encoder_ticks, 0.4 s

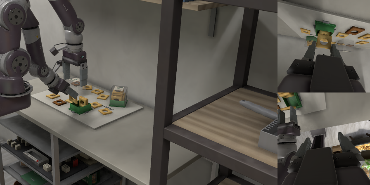R joints 0 1 21 124 0 34 0, 333 -191 249, 0 0 -100, 0 -100 0, 94. L joints -46 26 53 94 -128 42 -8, 434 -32 110, 73 0 -68, 0 100 0, 51. Torso joints 813. Base. Camera -571 -1322 796, 70 61 -38, 67 -74 5
2051,2056,2290,3463,2047,2431,2046,94,1522,2344,2646,3112,591,2525,1957,51,813,0,0,2048

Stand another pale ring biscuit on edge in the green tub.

2051,2056,2290,3463,2047,2431,2046,94,1575,2388,2633,3050,545,2498,1950,49,813,0,0,2048
